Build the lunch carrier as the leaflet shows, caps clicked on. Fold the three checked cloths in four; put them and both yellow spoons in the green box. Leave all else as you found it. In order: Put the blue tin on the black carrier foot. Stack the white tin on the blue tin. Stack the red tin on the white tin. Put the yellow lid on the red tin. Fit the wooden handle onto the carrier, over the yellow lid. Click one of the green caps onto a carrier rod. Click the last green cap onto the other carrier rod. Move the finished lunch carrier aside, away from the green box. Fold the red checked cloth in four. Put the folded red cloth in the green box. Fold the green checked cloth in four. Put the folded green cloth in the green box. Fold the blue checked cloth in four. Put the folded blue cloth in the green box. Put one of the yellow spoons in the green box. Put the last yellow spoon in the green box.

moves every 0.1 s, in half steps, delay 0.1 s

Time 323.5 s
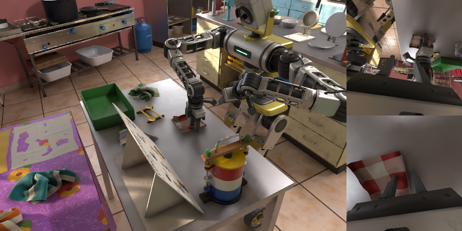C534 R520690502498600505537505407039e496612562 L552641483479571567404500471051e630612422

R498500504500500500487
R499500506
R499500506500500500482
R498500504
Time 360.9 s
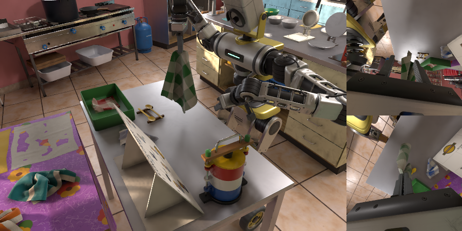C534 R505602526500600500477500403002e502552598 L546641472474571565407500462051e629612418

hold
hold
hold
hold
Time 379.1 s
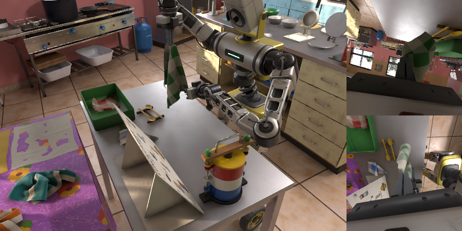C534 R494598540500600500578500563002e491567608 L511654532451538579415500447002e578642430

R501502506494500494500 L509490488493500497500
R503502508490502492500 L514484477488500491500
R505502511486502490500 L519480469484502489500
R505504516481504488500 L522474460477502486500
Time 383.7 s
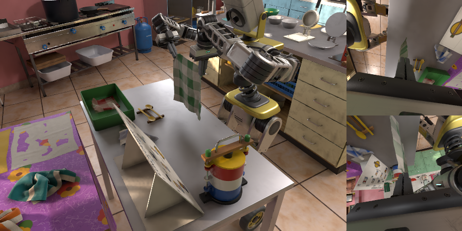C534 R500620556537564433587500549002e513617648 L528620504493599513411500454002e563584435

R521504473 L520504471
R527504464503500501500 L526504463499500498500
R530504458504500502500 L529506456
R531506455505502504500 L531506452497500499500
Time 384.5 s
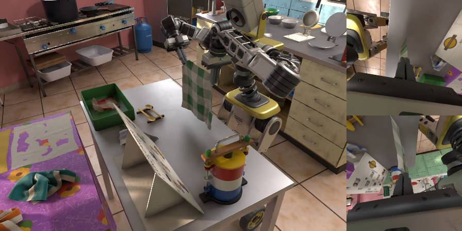C534 R512622539535570438587500548002e504606643 L539622487494599511411500454002e578589424

R524506464510502505500 L525506461496500498500
R524506466510502505500 L524506464
R522506467511500507500 L522506467497500499500
R518504472510500505500 L519506474
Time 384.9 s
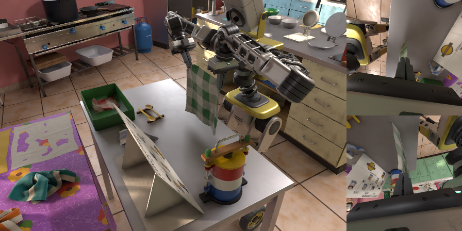C534 R517624531530577443588500547002e497595635 L544624479495599509411500454002e587591419

R514504477508502505500 L515504479499500498500
R509502485 L509502485499500498500
R506502491503500501500 L505502490
hold
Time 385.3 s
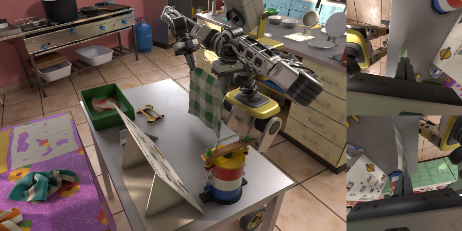C534 R520624527528580447588500547002e493586627 L547624474496600508411500454002e593593418

R502500499 L502500499
hold
hold
hold
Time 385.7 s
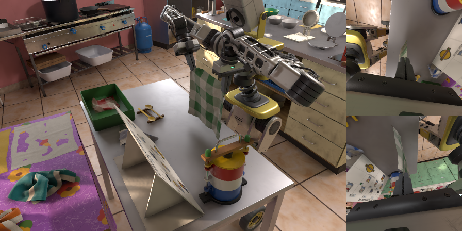C534 R520624527528581448588500547002e492585626 L547625474496600508411500454002e593594417

hold
hold
hold
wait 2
R496504498501500502500 L496504498
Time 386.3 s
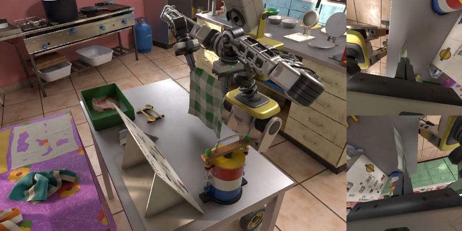C534 R520624527528581448588500547002e492585626 L547625474496600508411500454002e593594417

R492510495 L492510495
R486520492 L485518491
R479526489e489514493 L479524489498500501500
R475530487 L475530487
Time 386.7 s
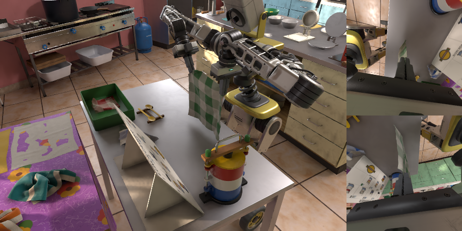C534 R518627525527581448588500547002e492585625 L545627473496600508411500454002e593595417

R473532486 L472532485
R472532485 L472532485
R472532485e493494485 L472532485
R470534486e495490484 L472534485
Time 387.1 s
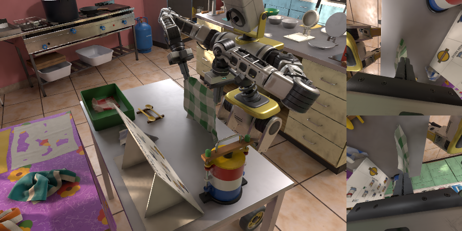C534 R512634522528581448588500547002e489587623 L539634470496600508411500454002e591599417

R470534486e494492483 L472534485
R472532485e493492481 L472532485
R472532485e490496480 L472532485
R472532485e490494480 L472532485
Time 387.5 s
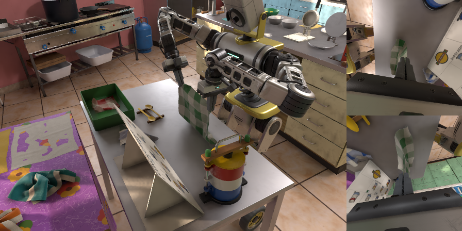C534 R506642519528581448588500547002e487585619 L532642466496600508411500454002e589603417

R470534486e491490475 L472534485
R470532486e492490476 L472534485
R472532485e491490475 L472532485
R472532485e490496473 L472532485
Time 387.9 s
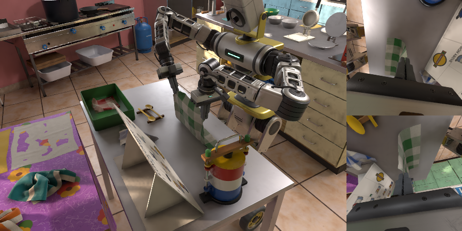C534 R499649516527581448588500547002e485584614 L526649463496600508411500454002e587606418

R472534485e489500474 L472532485
R472534485e488500470 L470532486
R470532486e488504470 L472532485
R473528486e489512479 L474532485
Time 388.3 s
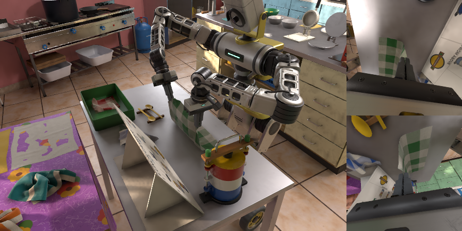C534 R493656512528581448588500547002e482583608 L520656460496600508411500454002e584609419

R476526489 L475526487
R483518492 L483518492
R489510493 L490512495
R495506496
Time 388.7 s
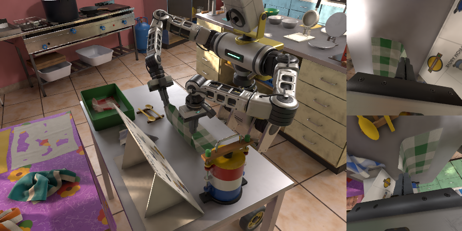C534 R488661510527581448588500547002e480586604 L515661457496600508411500454002e581612420

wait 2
L500500500
hold
R501500502
R505500504499498503500 L504500502
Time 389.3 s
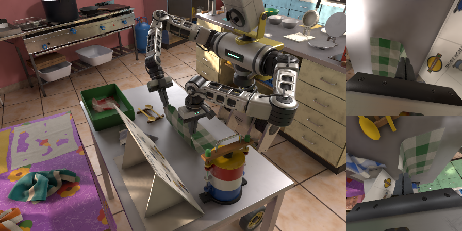C534 R488662510527581448588500547002e480587603 L515662457495600508411499454002e581613420

R510502505 L511502507498500501500
R518504510498500504500 L521506511496500505500
R525506513496500505500 L527508514495502508500
R529508517497500507500 L531510519495502508500
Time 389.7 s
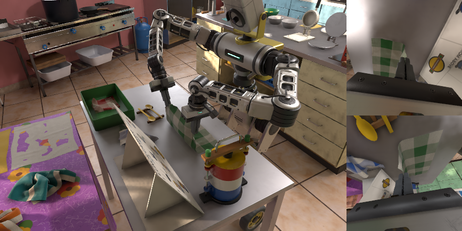C534 R491663512525581447588503547002e481586605 L518663459493600506411496454002e583613419

R529512520497500507500 L532512520495500508500e525498491
R529516520497500507500e508482505 L532516520496500509500
R528518518495500508500 L529518517496500509500
R528520515496500509500 L529522517496500509500
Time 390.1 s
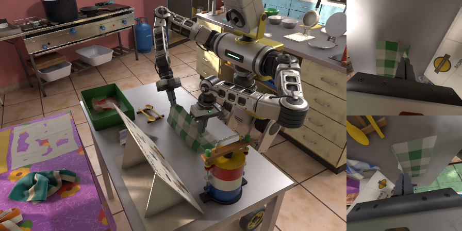C534 R497665516521581445588509547002e482583607 L525665463486599502411489455002e588613417

R527524516496500509500e507462470 L528524515496500509500
R523522514495500508500e507464462 L525520513494500509500
R526522515498498504500 L520520513495500508500
R525522513499498506500 L519522512495500508500
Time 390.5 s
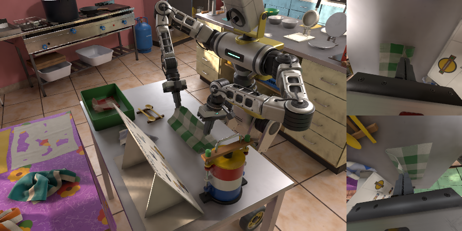C534 R503670519517580443587516547002e484575601 L531670466479598499412481456002e593615416

R517524513495500508500 L519524512496500509500
R515526512494502509500 L520526513495500510500
R516526511495500508500e495560529 L518526510495500510500
R514526510497500507500e496538509 L517528508495500508500
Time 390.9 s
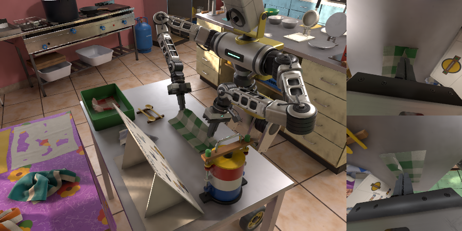C534 R507676521513579440586521546002e481590610 L535676469473596496414473456002e596618416

R511528507497500507500e492510486 L514528508497500507500
R511528507497500507500e489496471 L512526509497500507500
R510524505499500506500e489490464 L510524505496500505500
R508518505498500504500e492488468 L508520505498500504500
